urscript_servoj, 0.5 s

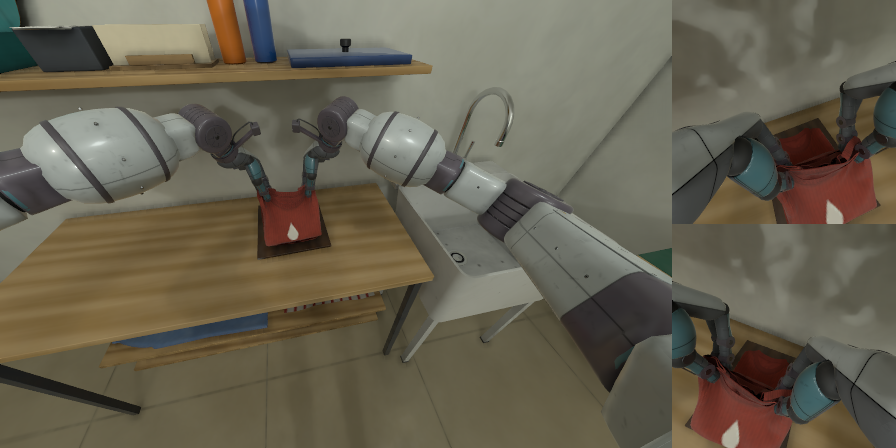R joints 95 37 -60 92 64 -80 57, 829 -100 180, -23 31 -92, 97 -3 -25, 1, tips 20 42 154, 30 63 155, 6 64 154. L joints 115 34 -89 88 77 -64 61, 837 30 182, -24 -28 -93, -97 4 24, 0, tips 21 -43 154, 30 -64 155, 5 -62 154. Torso joints 432. Base. Camera 218 -23 591, 71 -20 -68, -27 -96 0
servoj([1.6660, 0.6483, -1.0472, 1.5992, 1.1156, -1.3922, 0.9866]) # right
rq_move(253) # right
set_thumb([0.020, 0.042, 0.154]) # right
set_index([0.030, 0.063, 0.155]) # right
set_middle([0.006, 0.064, 0.154]) # right
servoj([2.0121, 0.5987, -1.5549, 1.5378, 1.3479, -1.1207, 1.0702]) # left
rq_move(255) # left
set_thumb([0.021, -0.043, 0.154]) # left
set_index([0.030, -0.064, 0.155]) # left
set_middle([0.005, -0.062, 0.154]) # left
set_torso([0.432])
set_base([0.000, 0.000, 0.0000])

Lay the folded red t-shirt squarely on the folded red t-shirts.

servoj([1.6762, 0.5784, -1.0570, 1.4332, 1.1546, -1.3993, 0.9026]) # right
rq_move(255) # right
set_thumb([0.024, 0.076, 0.141]) # right
set_index([0.028, 0.042, 0.146]) # right
set_middle([0.007, 0.055, 0.150]) # right
servoj([1.9908, 0.5267, -1.5617, 1.3698, 1.4310, -1.1310, 0.9656]) # left
set_thumb([0.024, -0.076, 0.141]) # left
set_index([0.029, -0.044, 0.146]) # left
set_middle([0.007, -0.053, 0.149]) # left
set_base([0.000, 0.000, 0.0001])
